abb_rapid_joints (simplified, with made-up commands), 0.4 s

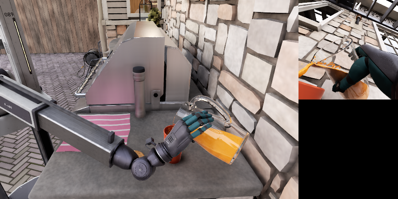R joints -16 79 305 141 -61 -122, 880 400 208, 44 90 -3, 14 -4 99, 93, tips 22 -16 121, 20 99 120, 2 98 123, -12 96 120, -28 92 103. Torso joints 672. Camera 1094 -80 564, -60 65 -46, 74 68 -1
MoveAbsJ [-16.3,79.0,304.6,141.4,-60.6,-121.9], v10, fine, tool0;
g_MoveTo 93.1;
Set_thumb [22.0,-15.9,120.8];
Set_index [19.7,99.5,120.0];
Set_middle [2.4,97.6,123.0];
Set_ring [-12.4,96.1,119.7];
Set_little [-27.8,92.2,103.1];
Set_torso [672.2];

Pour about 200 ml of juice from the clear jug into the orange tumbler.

MoveAbsJ [-16.2,79.1,308.0,141.6,-63.0,-124.1], v40, fine, tool0;
g_MoveTo 84.8;
Set_thumb [16.4,36.6,118.8];
Set_index [20.7,72.7,122.9];
Set_middle [4.6,79.7,122.3];
Set_ring [-12.3,90.3,120.7];
Set_little [-27.7,92.2,103.2];
